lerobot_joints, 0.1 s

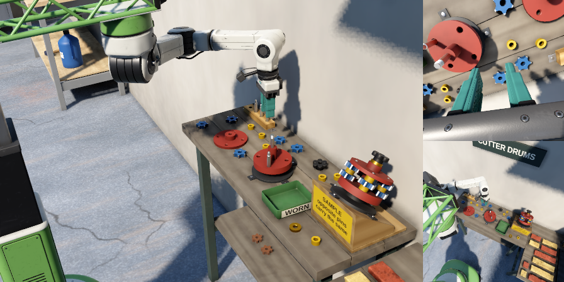R joints -51 78 87 105 -80 -96 -41, 761 -19 182, -1 0 -100, 21 98 0, 36. Torso joints 512. Base. Camera -22 -1310 990, 34 78 -52, 90 -44 -7
{"j1.pos": -51.2, "j2.pos": 78.1, "j3.pos": 87.0, "j4.pos": 105.2, "j5.pos": -79.6, "j6.pos": -96.0, "j7.pos": -40.9, "grip.pos": 38, "t1.pos": 512.4, "forward.pos": 0.0, "left.pos": 0.0, "turn_left.pos": 0.0}

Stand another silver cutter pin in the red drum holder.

{"j1.pos": -54.5, "j2.pos": 77.8, "j3.pos": 88.1, "j4.pos": 99.6, "j5.pos": -78.3, "j6.pos": -94.1, "j7.pos": -35.2, "grip.pos": 38, "t1.pos": 511.7, "forward.pos": 0.1, "left.pos": 0.0, "turn_left.pos": 0.0}
